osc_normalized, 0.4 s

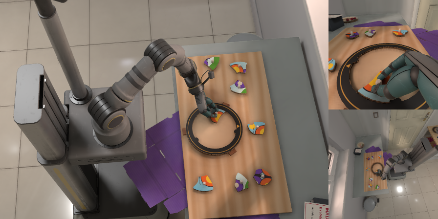R 462 97 804, 69 -20 -70, -33 -94 -6, 5, tips 13 27 105, 13 51 106, 6 37 59. Base. Camera 247 -712 2503, 0 44 -90, 100 -7 -3

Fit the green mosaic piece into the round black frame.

[0.001, 0.036, 0.142, -0.002, 0.000, 0.141, 0.59, -0.001, -0.038, 0.000, 0.002, 0.044, 0.000, 0.000, 0.000, 0.017, 0.000, 0.000, 0.000]
